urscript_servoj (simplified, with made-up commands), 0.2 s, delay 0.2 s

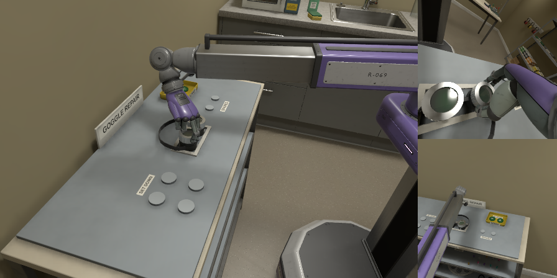R joints 7 86 292 27 -112 -131, 734 -22 905, -1 0 -100, -61 79 0, 52, tips 15 13 122, 25 79 123, 7 80 123, -8 29 64, -17 31 56. Torso joints 663. Base. Camera 686 752 1467, -2 -80 -60, -100 -2 5
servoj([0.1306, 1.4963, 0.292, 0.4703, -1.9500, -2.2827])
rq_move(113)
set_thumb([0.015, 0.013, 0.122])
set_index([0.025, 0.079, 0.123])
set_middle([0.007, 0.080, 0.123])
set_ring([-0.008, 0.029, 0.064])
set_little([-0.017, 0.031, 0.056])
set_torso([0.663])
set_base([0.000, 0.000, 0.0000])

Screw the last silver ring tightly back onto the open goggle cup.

servoj([0.1883, 1.4891, 0.235, 0.6307, -1.6259, -1.7866])
rq_move(154)
set_thumb([0.017, 0.044, 0.113])
set_index([0.022, 0.061, 0.120])
set_middle([0.007, 0.065, 0.119])
set_ring([-0.008, 0.029, 0.062])
set_little([-0.017, 0.031, 0.057])
set_base([0.000, 0.000, 0.0001])
